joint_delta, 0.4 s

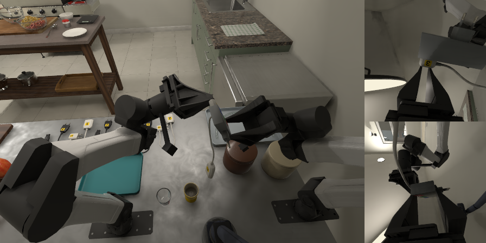R joints 33 -25 158 -84 29 23, 196 -26 283, -17 93 32, -97 -9 -24, 44. L joints 31 -17 144 -80 40 108, 216 23 368, 1 -90 43, 31 -41 -86, 15. Camera -93 99 640, 67 -3 -74, -7 -100 -3

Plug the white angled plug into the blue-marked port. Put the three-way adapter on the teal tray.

R494512500476496519490 L500500499509503497500
